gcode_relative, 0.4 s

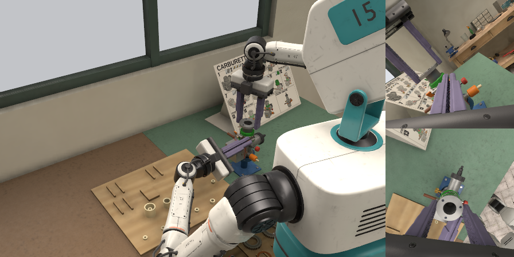R 544 -24 197, 0 0 -100, -85 -53 0, 57. L 501 1 149, 32 -95 1, -80 -27 -53, 3. Base. Camera -437 557 914, 78 -30 -55, -36 -93 1

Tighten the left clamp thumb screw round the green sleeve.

T1 G91 G1 X0.0 Y0.0 Z0.0 A0.0 B0.0 C0.0 S46.8
T2 G91 G1 X-1.2 Y0.0 Z-1.1 A2.8 B-8.2 C-0.4 S0.0
